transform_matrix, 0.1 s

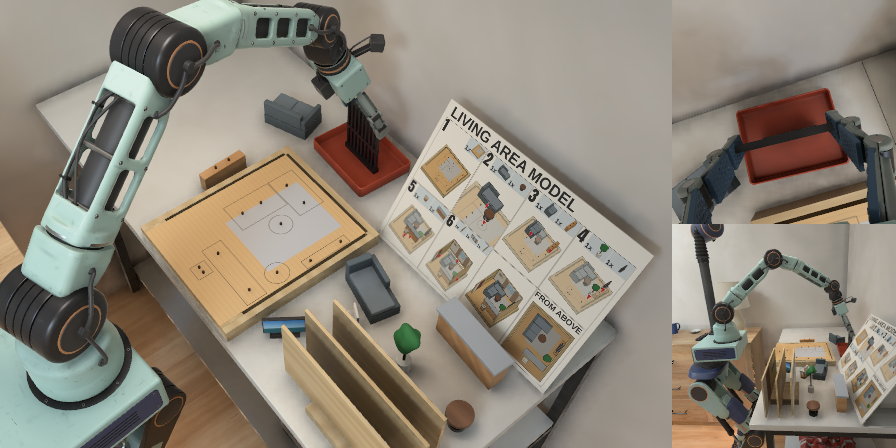R 718 95 130, 39 -7 -92, -16 -99 0, 99. Base. Camera -66 -618 1143, 43 43 -79, 72 -70 1
matrix: 0.905 -0.157 0.395 0.718 -0.143 -0.988 -0.066 0.095 0.400 0.004 -0.916 0.130; gripper: 0.099
base: 0.000 0.000 0.000

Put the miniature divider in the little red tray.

matrix: 0.906 -0.157 0.393 0.718 -0.143 -0.988 -0.065 0.095 0.398 0.003 -0.917 0.129; gripper: 0.118
